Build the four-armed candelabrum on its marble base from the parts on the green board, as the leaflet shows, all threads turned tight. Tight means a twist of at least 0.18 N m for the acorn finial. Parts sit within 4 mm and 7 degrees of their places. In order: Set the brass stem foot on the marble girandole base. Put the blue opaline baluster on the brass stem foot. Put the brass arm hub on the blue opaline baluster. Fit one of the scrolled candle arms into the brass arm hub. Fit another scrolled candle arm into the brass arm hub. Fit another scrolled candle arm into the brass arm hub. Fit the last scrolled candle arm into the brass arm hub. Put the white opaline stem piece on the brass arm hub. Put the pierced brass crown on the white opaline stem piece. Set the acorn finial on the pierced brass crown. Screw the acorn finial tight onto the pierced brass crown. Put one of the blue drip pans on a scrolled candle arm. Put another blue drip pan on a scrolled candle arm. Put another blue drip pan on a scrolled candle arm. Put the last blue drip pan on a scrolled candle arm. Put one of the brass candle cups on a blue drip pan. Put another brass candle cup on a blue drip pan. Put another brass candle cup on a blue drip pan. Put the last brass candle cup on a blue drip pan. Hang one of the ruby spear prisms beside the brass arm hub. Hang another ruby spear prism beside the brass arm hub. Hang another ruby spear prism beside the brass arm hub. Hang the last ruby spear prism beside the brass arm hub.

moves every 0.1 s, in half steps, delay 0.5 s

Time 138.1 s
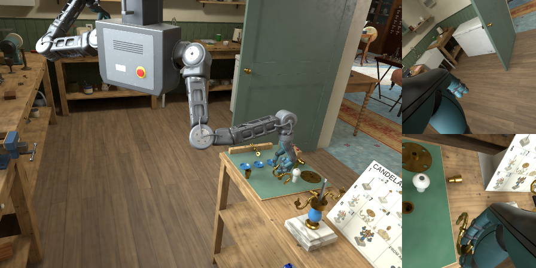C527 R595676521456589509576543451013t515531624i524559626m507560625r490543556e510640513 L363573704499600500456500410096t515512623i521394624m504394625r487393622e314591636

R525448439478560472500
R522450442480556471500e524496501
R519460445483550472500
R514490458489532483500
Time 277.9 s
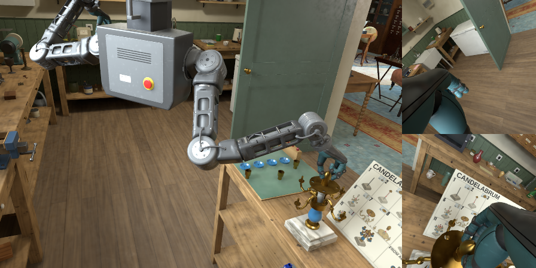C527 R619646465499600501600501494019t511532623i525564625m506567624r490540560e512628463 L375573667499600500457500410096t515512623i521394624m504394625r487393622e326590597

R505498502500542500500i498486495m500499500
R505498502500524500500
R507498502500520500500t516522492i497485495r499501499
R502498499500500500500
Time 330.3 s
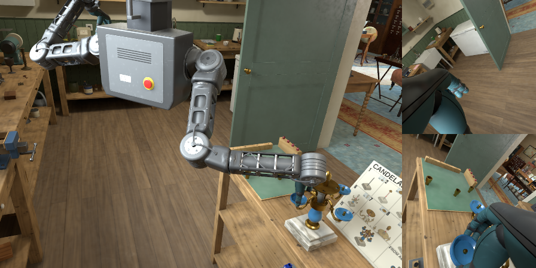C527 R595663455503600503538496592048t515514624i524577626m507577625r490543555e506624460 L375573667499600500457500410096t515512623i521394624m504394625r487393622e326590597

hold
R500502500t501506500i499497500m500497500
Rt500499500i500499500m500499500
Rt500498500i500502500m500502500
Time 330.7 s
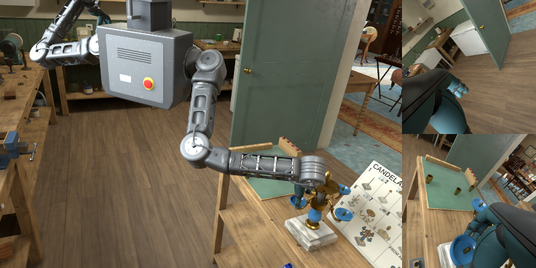C527 R595666455503600503538496592048t515514624i524577626m507577625r490543555e506624460 L375573667499600500457500410096t515512623i521394624m504394625r487393622e326590597

Rt500496500i500504500m500504500
Rt500492500i500511500m500510500r500499503
Rt500493500i500509500r500499505
Rt500497500i500505500r500499505
Rm500501500r500499506
Rt500501500r500499505
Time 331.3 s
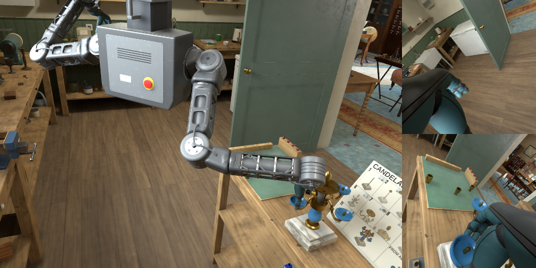C527 R596666455503600503538496592052t515511624i524578626m507579626r490543555e506624460 L375573667499600500457500410096t515512623i521394624m504394625r487393622e326590597

Rr500499504
R500488500
R500468500
R500446500
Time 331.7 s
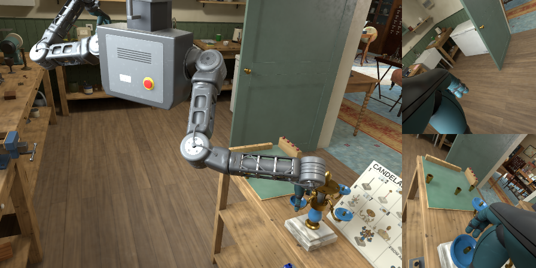C527 R596666455503600503538496592068t515505624i524588626m507588626r490542561e506624460 L375573667499600500457500410096t515512623i521394624m504394625r487393622e326590597

R500432500
R500442500
R502470499
R500494500
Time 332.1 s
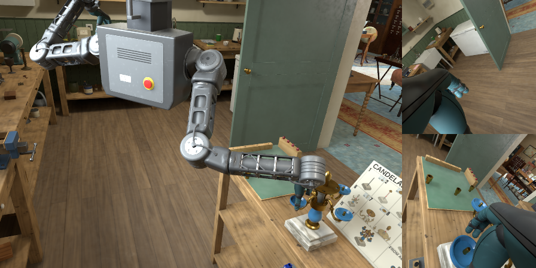C527 R596664455503600503538496592067t515506624i524587626m507587626r490540565e506624460 L375573667499600500457500410096t515512623i521394624m504394625r487393622e326590597

hold
hold
R506490528500506500500t500512500i500490500m500489500
R512480558500512500500
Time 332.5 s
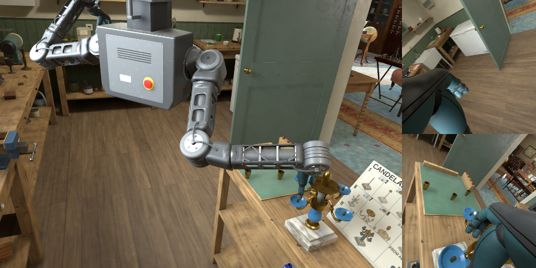C527 R596652455503600503538496592067t515506624i524587626m507587626r490540565e506621457 L375573666499600500457500410096t515512623i521394624m504394625r487393622e326590597

R520472589499516498500i500491500m500495500
R522466605497520499500t500503500m500497500
R524462617497522499500i500498499m500497499
R528464620499524498500t500505499i500496499m499494499r500500499
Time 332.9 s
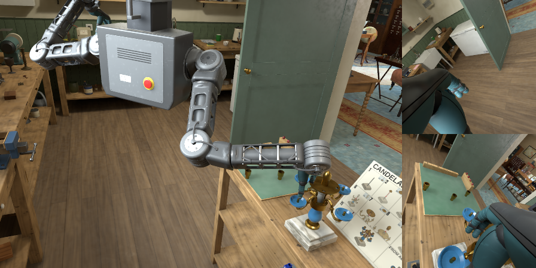C527 R596652455503600503539496592066t515506624i524587626m507587626r490540565e506621457 L375573666499600500457500410096t515512623i521394624m504394625r487393622e326590597

R537480621499524498500t500501500i500500499m500499500r500500501
R547502615499522498500i500501500r500500501e544528524
R559536595499522498500
R565566573499524498500t500499500m500501500
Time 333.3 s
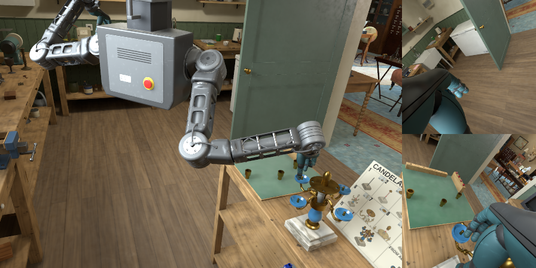C527 R600646474504600501550498587045t515517625i524576626m507577626r490540565e505624460 L375573667499600500457500410096t515512623i521394624m504394625r487393622e326590597

R568590553497524499500
R570600541497524499500
R571604534497522499500
R571604533497522499500
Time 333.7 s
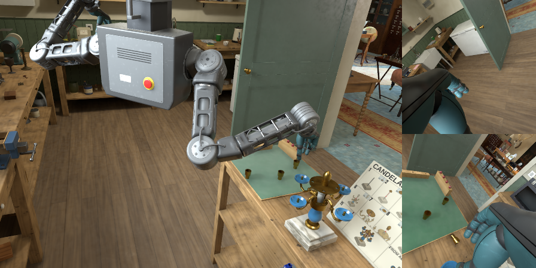C527 R608644498505600499564498577042t515519624i524576625m507575625r490540566e511628463 L375573667499600500457500410096t515512623i521394624m504394625r487393622e326590597

R571604533497524499500
R571604534497524499500
R568600531497522497500
R563592529497520497500
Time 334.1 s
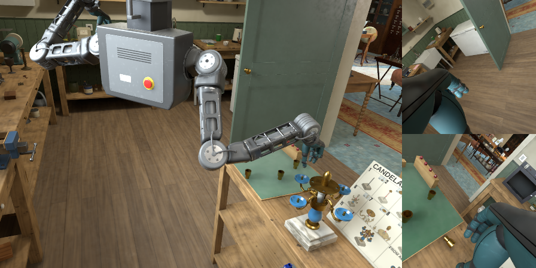C527 R623662509504600496576499565043t515518624i524576625m507576625r490540566e519635471 L375573667499600500457499410096t515512623i521394624m504394625r487393622e326590597

R547574522497516499500
R532554515498512501500
R517530504
hold
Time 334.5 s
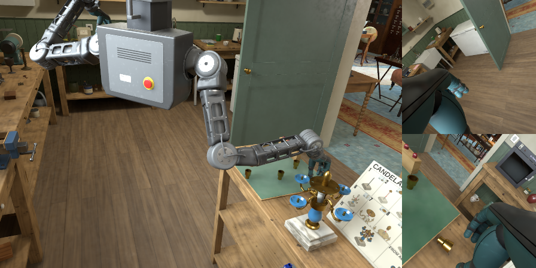C527 R637683517503600494586500552043t515518624i524576625m507576625r490540566e529641481 L375573667499600500457500410096t515512623i521394624m504394625r487393622e326590597

hold
hold
R500522506499500498500
R500544511497500497500
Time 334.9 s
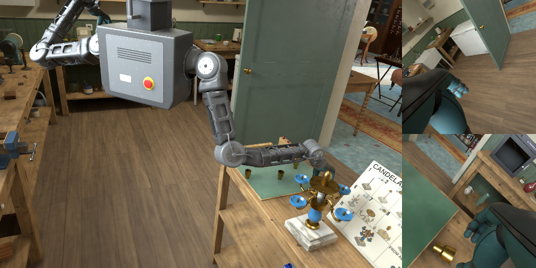C527 R646697521503600492590501543043t515518624i524576625m507576625r490540566e537644491 L375573667499600500457500410096t515512623i521394624m504394625r487393622e326590597

R499556513
R500552511
R502542506
R501534502
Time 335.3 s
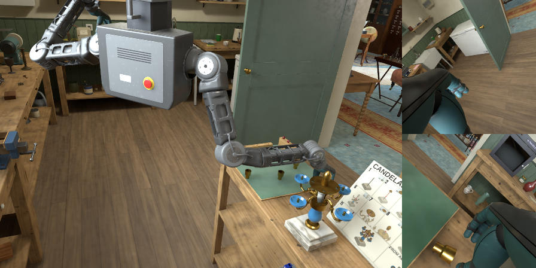C527 R647697521503600492590500543043t515518624i524576625m507576625r490540566e537644492 L375573667499600500457500410096t515512623i521394624m504394625r487393622e326590597

R499520498
hold
hold
R501498502t500505500i500496500m500495500
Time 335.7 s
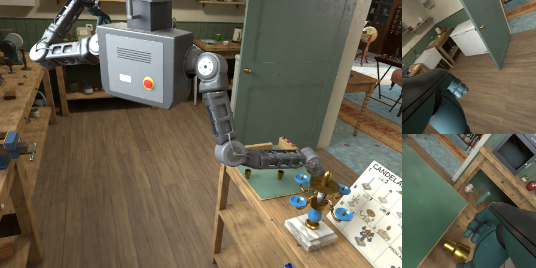C527 R647708524504599491590500543043t515518624i524576625m507576625r490540566e537645495 L375573667499600500457500410096t515512623i521394624m504394625r487393622e326590597

R501498502
Rt500505500i500496500m500495500
Rt500504500i500496500m500495500
Rt500504500i500496500m500495500
Rt500504500i500496500m500495500
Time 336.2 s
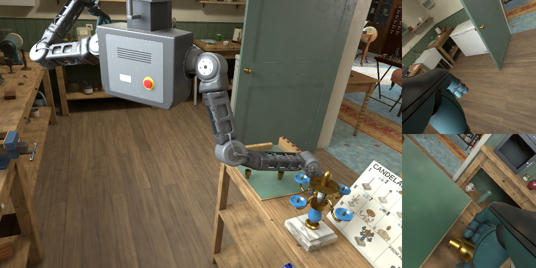C527 R647712524504599491590500543043t515518624i524576625m507576625r490540566e538645496 L375573667499600500457500410096t515512623i521394624m504394625r487393622e326590597

Rt500504500i500496500m500495500
Rt499500500i500496500m500499500
Rt500499500i500496501
Ri500496500
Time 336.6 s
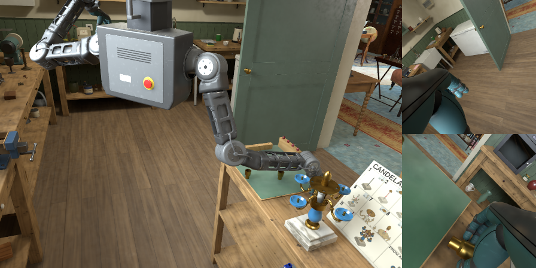C527 R647711524504599491590500543032t515523624i524571625m506569625r490540566e538645497 L375573667499600500457500410096t515512623i521394624m504394625r487393622e326590597

Ri500495500
Rt500506499i500498499m500497499
Rt501512497i499497498m500495498r500500498
Rt501517496i499495498m499493498r500500497
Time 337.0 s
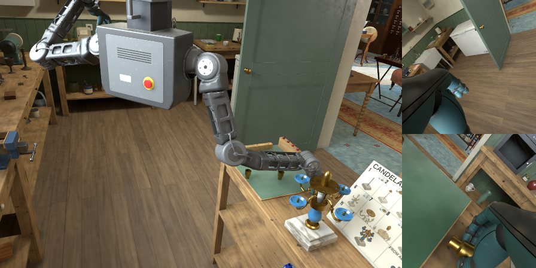C527 R647711524504599491590500543025t515526625i524566625m507566626r490540566e538645497 L375573667499600500457500410096t515512623i521394624m504394625r487393622e326590597

Ri499493498m499493497r500500497
Rr500500497
Rr500500497
Rr500500497
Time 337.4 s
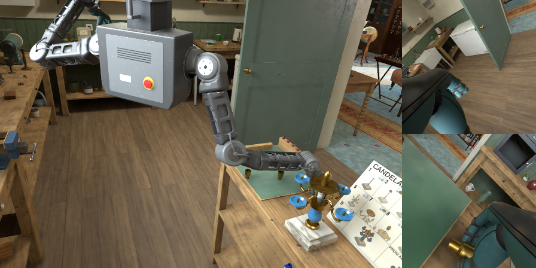C527 R647711524504599491590500543025t515524625i524563626m507565625r490540566e538645497 L375573667499600500457500410096t515512623i521394624m504394625r487393622e326590597

Rr500500497
hold
Rr500501497
R500494500
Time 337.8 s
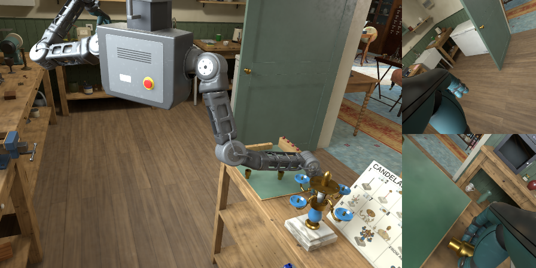C527 R647711524504599491590500543022t515527624i524563625m506565625r490540563e538645497 L375573667499600500457500410096t515512623i521394624m504394625r487393622e326590597

R500472500
R497444497497502497500r500501499e485504495
R480420486479506489500e459510494
R459406477459510482500
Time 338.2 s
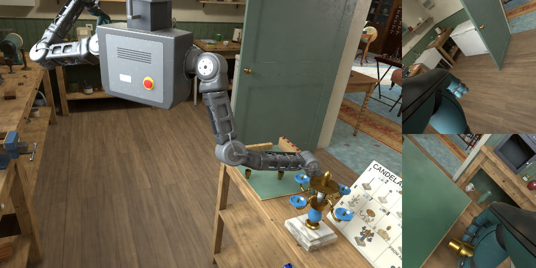C527 R647711524504599491590500543022t515527624i524563625m506565625r490540559e538645497 L375573667499600500457500410096t515512623i521394624m504394625r487393622e326590597

R448398471444514477500r499501499e442504478
R446396467437516475500e456494464
R448396465435516476500e476482449
R446400465433516477500e488482458
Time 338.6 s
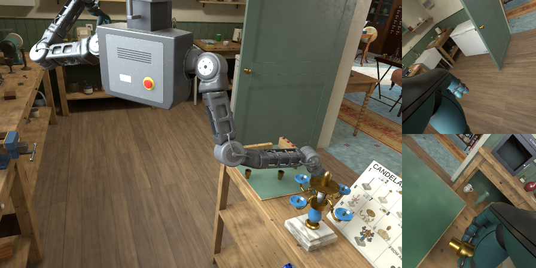C527 R646704523506599489591499542022t515527624i524563625m506565625r490542557e537645496 L375573666499600500457500410096t515512623i521394624m504394625r487393622e326590597

R448402465432516479500e493486471
R447402463433516481500e498490477
R443408458431516484500e498486473
R437420449430516486500e492480464
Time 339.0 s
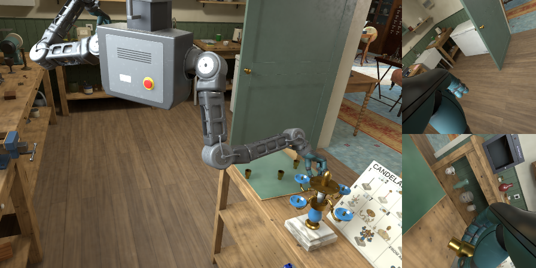C527 R637682515519585450594499533022t515527624i524563625m506565625r489543556e526646491 L375573667499600500457500410096t515512623i521394624m504394625r487393622e326590597

R430450441433516488500e481474456
R427484440440516489500e470474456
R446518455461510494500
R471534475
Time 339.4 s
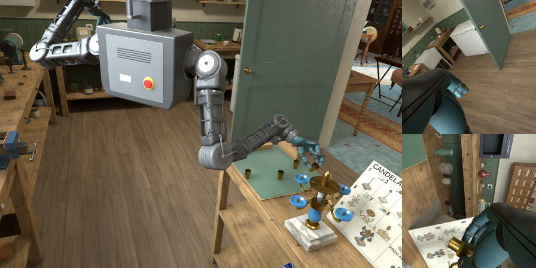C527 R626660506521549416597498523022t515527624i524563625m506565625r489543555e523643484 L375573667499600500457500410096t515512623i521394624m504394625r487393622e326590597

R490526491496502501500
R499510496
hold
hold
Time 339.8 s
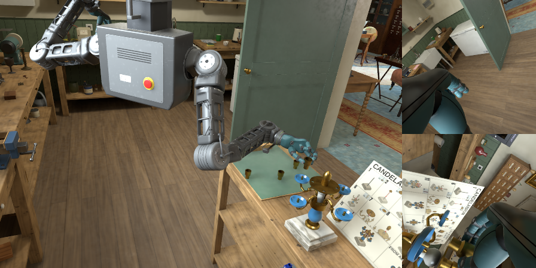C527 R611650494514507401599497514022t515527624i524563625m506565625r489543555e519638475 L375573666499600500457500410096t515512623i521394624m504394625r487393622e326590597

hold
R502502499496500500500
R504504499493500498500
R504508499
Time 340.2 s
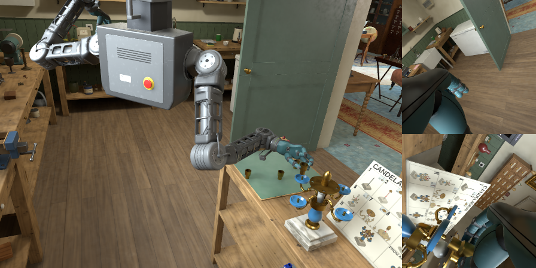C527 R609654492513504401599498513022t515527624i524563625m506565625r489543555e516637474 L375573667499600500457500410096t515512623i521394624m504394625r487393622e326590597

R502510499498500501500
R500512500
R500512500
R500512500
R501512497
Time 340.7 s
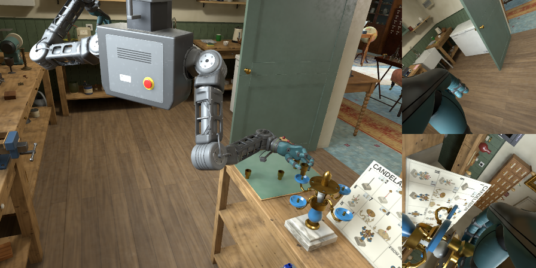C527 R610655492513501401599498513022t515527624i524563625m506565625r489543555e517637474 L375573667499600500457500410096t515512623i521394624m504394625r487393622e326590597

R499512498
R500510500
R500510500
R502510499
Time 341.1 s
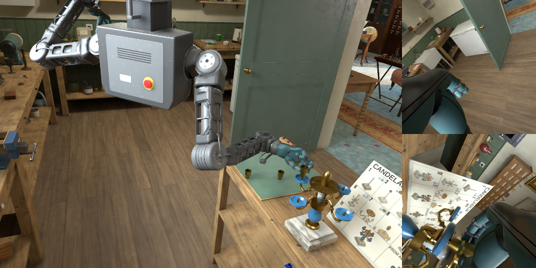C527 R610657492513500401599498513022t515527624i524563625m506565625r489543555e517638475 L375573667499600500457500410096t515512623i521394624m504394625r487393622e326590597

R500508500
hold
R500500500
hold
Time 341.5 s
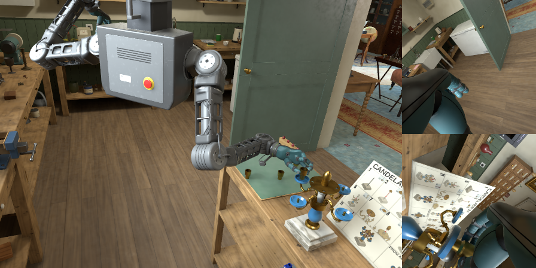C527 R610659491513500401599498513022t515527624i524563625m506565625r489543555e517638475 L375573667499600500457500410096t515512623i521394624m504394625r487393622e326590597

hold
hold
hold
hold
Rt501509498i499496499m500496499
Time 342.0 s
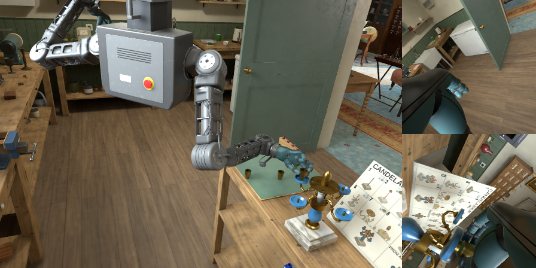C527 R610660491513500401599498513022t514527624i524563625m506565625r489543555e517638475 L375573667499600500457500410096t515512623i521394624m504394625r487393622e326590597

Rt500501500i500499500m500499500
Rt500498500i500502500m500502500
Rt500496500i500504500m500504500
Rt500493500i500510500m500508500r500499502
Rt501492500i500511500m500509500r500499505
Rt501495500r501497506
Ri500503500r501498506
Rr500499505
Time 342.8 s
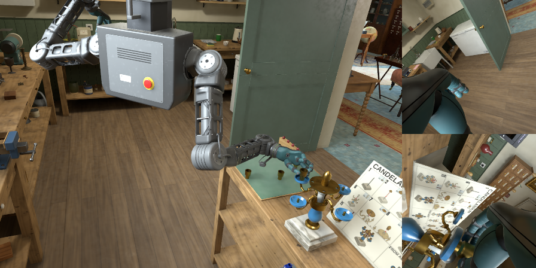C527 R610660491513500401599498513026t514525625i524564625m506566625r489543555e517638475 L375573667499600500457500410096t515512623i521394624m504394625r487393622e326590597

Rr500500504
hold
Rt500501500
R498500511
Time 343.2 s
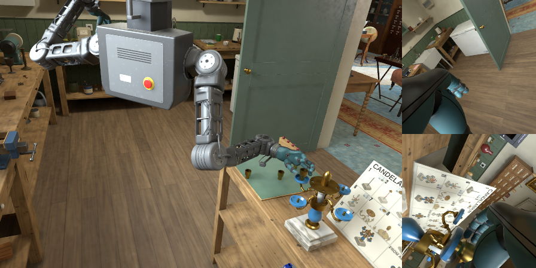C527 R610660491513500401599498513043t515517625i524576625m506576625r490541561e517638475 L375573667499600500457500410096t515512623i521394624m504394625r487393622e326590597

R494500534
R498504555507498502500
R508516555526494507500
R519532548547490512500e505510517
R521548543561490513500e511500502
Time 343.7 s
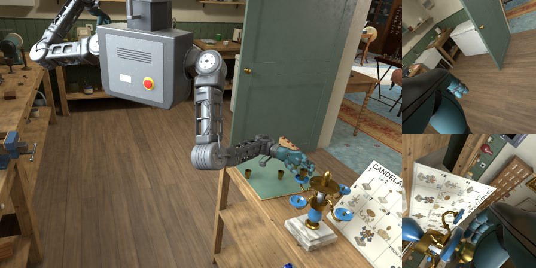C527 R610660491513500401599498513044t515517625i524576625m506576625r490540566e517638475 L375573667499600500457500410096t515512623i521394624m504394625r487393622e326590597

R519558544565492513500e504500500
R513566549567492512500e504496494
R506568554569494512500e498498494
R503562552569498512500e495496493
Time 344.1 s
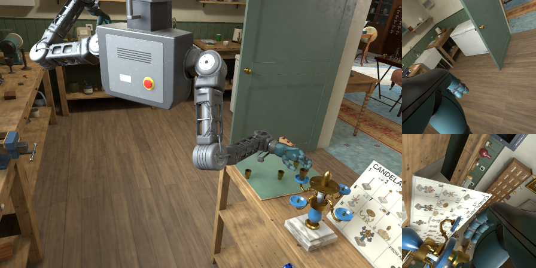C527 R610662500515508401599499515043t515518625i524576625m506576625r490540566e518642480 L375573667499600500457500410096t515512623i521394624m504394625r487393622e326590597

R498554556569500512500e496494491
R496544562569502512500e497492488
R493536565569506512500e499492486
R492524568569508512500e492496495
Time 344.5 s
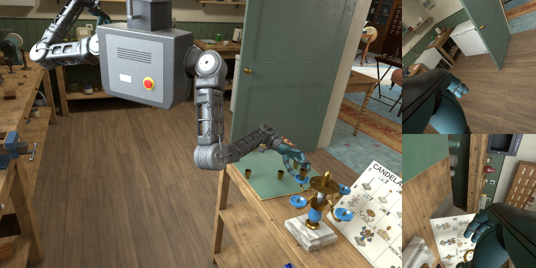C527 R614675511518552416598500521043t515518625i524576625m506576625r490540566e519642481 L375573667499600500457500410096t515512623i521394624m504394625r487393622e326590597

R491514566567508512500e497492486
R491504564565508513500e497494488
R491496555556508512500e492500497
R493492542542508509500e490500502
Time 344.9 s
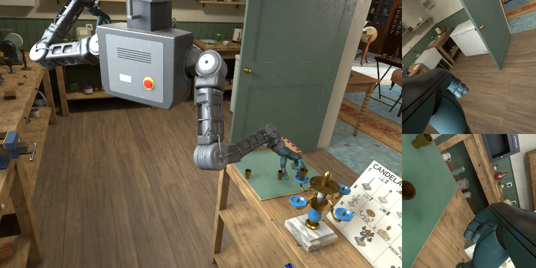C527 R614688524512586451598498521043t515518625i524576625m506576625r490540566e519641479 L375573667499600500457500410096t515512623i521394624m504394625r487393622e326590597

R495494526528506506500e500496494
R498498511e503494492
hold
hold
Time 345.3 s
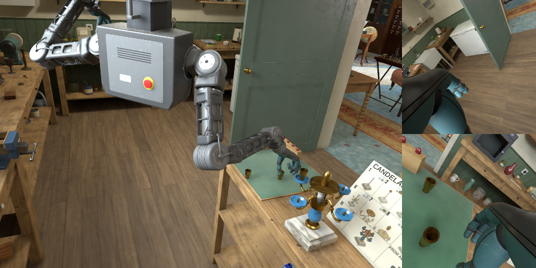C527 R612692539502600496599498514043t515518625i524576625m506576625r490540566e518640477 L375573667499600500457500410096t515512623i521394624m504394625r487393622e326590597

R500500500
R501506504
R503524514
R503540525
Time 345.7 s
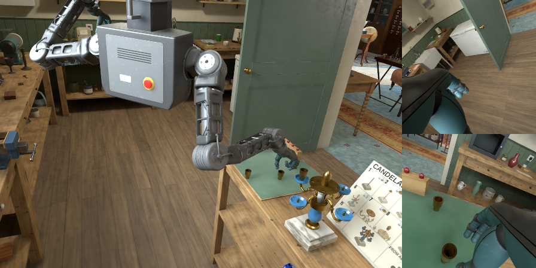C527 R611691546498598518600501509043t515518625i524576625m506576625r490540566e518639476 L375573666499600500457500410096t515512623i521394624m504394625r487393622e326590597

R502546527
R502542521
R503538512
R502528506
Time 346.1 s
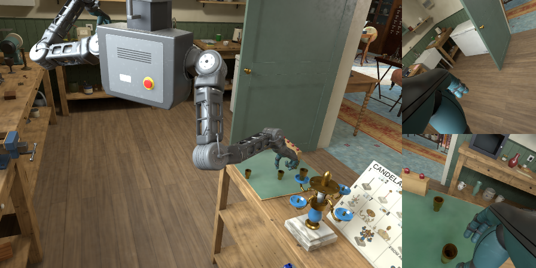C527 R611691547498598518600500509043t515518625i524576625m506576625r490540566e518639477 L375573666499600500457500410096t515512623i521394624m504394625r487393622e326590597

R501514502
hold
R500500500
hold
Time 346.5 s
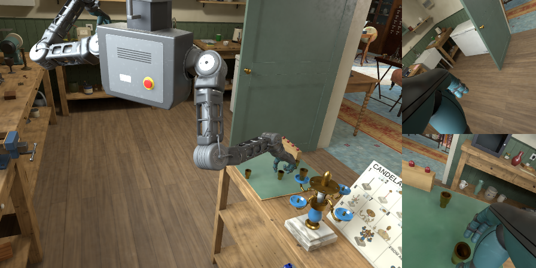C527 R611700552498598518600501509043t515518625i524576625m506576625r490540566e519642482 L375573667499600500457500410096t515512623i521394624m504394625r487393622e326590597

Rt500505500i500495500m500495500
hold
Rt500505500i500495500m500495500
Rt500504500i500495500m500495500
Rt500504500i500495500m500495500
